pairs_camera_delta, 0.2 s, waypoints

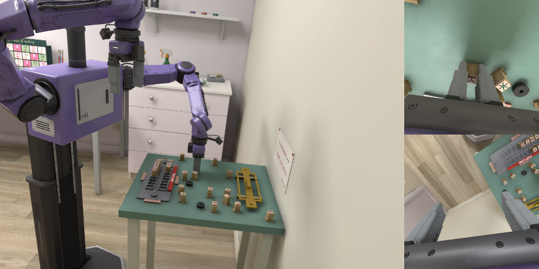R -212 -138 854, -10 92 38, 40 -31 86, 94. L -24 148 1328, -10 92 37, 3 38 -93, 18. Base. Camera 666, 10 -92 -38

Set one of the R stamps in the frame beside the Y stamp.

R: position x=+0 y=+0 z=+0 | L: position x=+3 y=-26 z=-12 rotation rx=+0.0 ry=+0.5 rz=+0.2 grip=-18 | base forward=+0 left=+0 turn_left=+0.0
